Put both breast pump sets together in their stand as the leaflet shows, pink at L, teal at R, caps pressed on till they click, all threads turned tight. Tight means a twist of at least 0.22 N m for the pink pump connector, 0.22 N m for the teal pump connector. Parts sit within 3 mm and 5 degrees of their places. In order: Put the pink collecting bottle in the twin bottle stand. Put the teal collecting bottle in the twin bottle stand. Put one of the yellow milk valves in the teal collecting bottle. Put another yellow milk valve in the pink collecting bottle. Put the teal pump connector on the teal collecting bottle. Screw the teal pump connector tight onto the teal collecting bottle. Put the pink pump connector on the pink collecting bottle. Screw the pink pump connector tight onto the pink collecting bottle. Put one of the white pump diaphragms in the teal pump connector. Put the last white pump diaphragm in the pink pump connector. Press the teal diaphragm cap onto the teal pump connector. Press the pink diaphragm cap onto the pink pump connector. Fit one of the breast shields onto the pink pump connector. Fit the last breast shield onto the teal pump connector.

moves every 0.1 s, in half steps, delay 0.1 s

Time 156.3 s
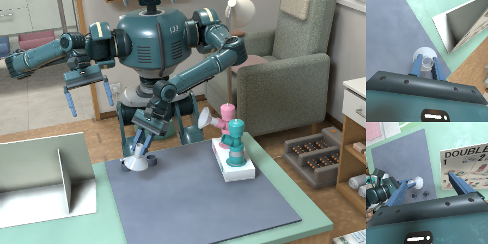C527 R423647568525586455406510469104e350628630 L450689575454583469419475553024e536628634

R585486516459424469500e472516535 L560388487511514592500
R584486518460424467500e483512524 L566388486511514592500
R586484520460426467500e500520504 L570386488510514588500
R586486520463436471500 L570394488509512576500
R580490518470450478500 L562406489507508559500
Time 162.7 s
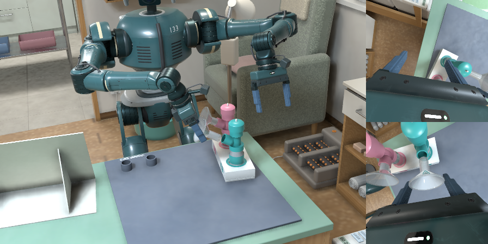C527 R505678578542591505512500401079e412633603 L563664590512593466406500466096e589619676

R512500503
R510502503500502500500
R510504503
R510506501
R510508499
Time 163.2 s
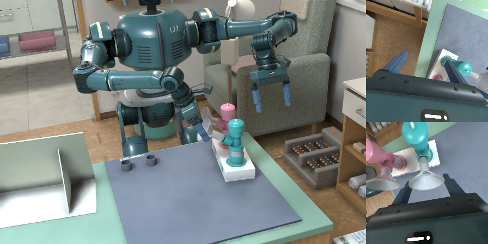C527 R507678579542591504510500401079e414633603 L563665590512593466406500466096e589619676

R510506501
R510506501
R510506501
R508506501500500498500
R508506501500500496500
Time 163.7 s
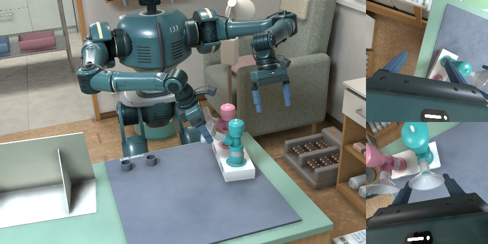C527 R510680579542591504510500401079e417634603 L563665590512593466406500466096e589619676

R508508499501500494500
R508508499501500494500
R508508501
R508506501
hold
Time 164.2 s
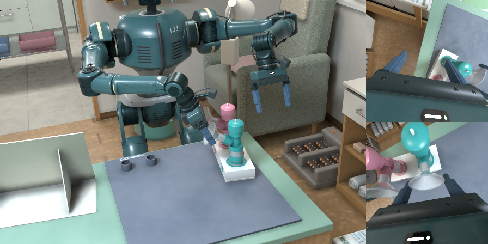C527 R512682579545589505510500401079e417636603 L563664590512593466406500466096e589619676

hold
R502502500
hold
hold
R502502500500500500518
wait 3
